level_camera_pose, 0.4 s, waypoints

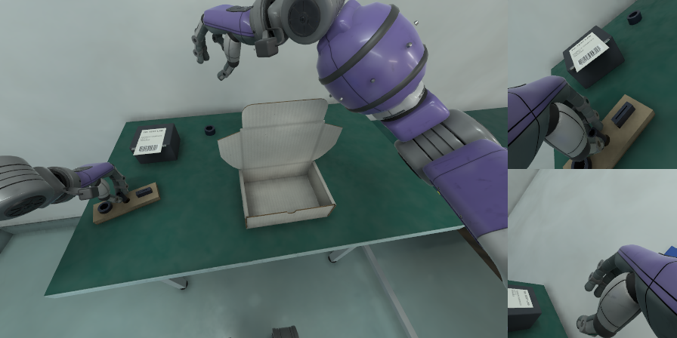R -87 158 416, -42 85 32, -72 -53 46, 35, tips 15 22 124, 24 72 125, 6 72 125, -10 41 66. L -348 408 252, -2 100 1, 15 2 -99, 8, tips 15 -35 124, 24 -57 125, 6 -57 125, -11 -43 55. Base. Camera 458, 0 77 64, 100 0 0
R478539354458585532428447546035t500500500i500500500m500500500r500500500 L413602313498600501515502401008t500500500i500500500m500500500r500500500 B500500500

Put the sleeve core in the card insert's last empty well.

R478539354458585532428447546036m500501500r500500499 L413604313497600504515504401000t500488496i499505498m500507497
